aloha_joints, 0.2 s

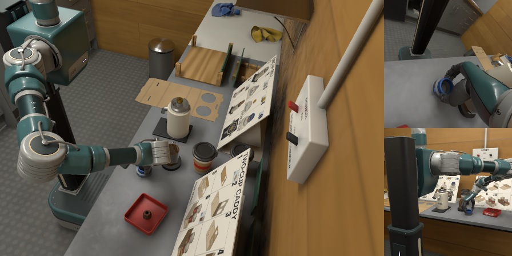R joints 84 52 -108 95 -57 71 78, 425 -168 37, -1 -1 -100, -67 74 0, 41, tips 16 18 124, 24 73 125, 7 75 126, -10 43 56, -22 42 51. Torso joints 688. Base. Camera 689 -745 912, -12 68 -72, 96 25 8
[1.459, 0.915, -1.884, 1.656, -0.993, 1.245, 1.367, 0.43, 0.016, 0.018, 0.124, 0.024, 0.073, 0.125, 0.007, 0.075, 0.126, -0.010, 0.043, 0.056, -0.022, 0.042, 0.051, 0.688, 0.000, 0.000, 0.000]

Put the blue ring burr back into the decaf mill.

[1.511, 0.939, -1.863, 1.696, -0.977, 1.289, 1.408, 0.27, 0.016, 0.036, 0.121, 0.023, 0.067, 0.124, 0.006, 0.065, 0.123, -0.011, 0.043, 0.055, -0.022, 0.041, 0.051, 0.688, 0.000, 0.000, 0.000]
